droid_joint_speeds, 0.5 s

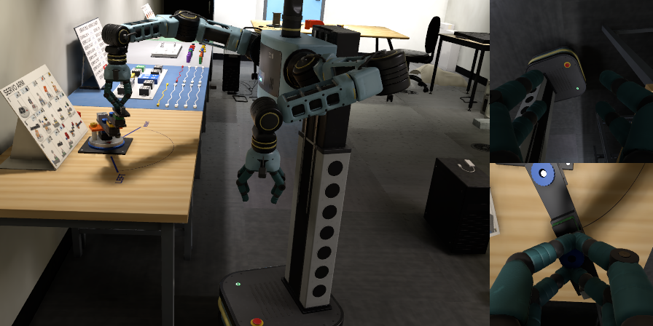R joints 105 21 -107 63 -72 86 50, 584 -134 218, 0 0 -100, -98 19 0, 0, tips 19 -1 128, 19 7 132, -19 3 130, -19 -4 130. L joints 53 114 -69 122 -74 72 -14, 283 440 135, -6 -16 -98, 94 -35 0, 54, tips 19 35 131, 19 -35 131, -19 -35 131, -19 35 131. Torso joints 701. Base. Camera 691 1514 674, -30 -88 -37, -95 30 6

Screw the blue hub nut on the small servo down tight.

[0.08, -0.02, -0.15, 0.00, 0.14, -0.07, 2.02, 1.00, 0.000, 0.000, 0.000, 0.000, 0.000, 0.000, 0.000, 0.000, 0.000, 0.000, 0.000, 0.000, 0.00, 0.00, 0.00, 0.00, 0.00, 0.00, 0.00, 0.51, 0.000, 0.000, 0.000, 0.000, 0.000, 0.000, 0.000, 0.000, 0.000, 0.000, 0.000, 0.000, 0.001, 0.000, 0.000, 0.000]
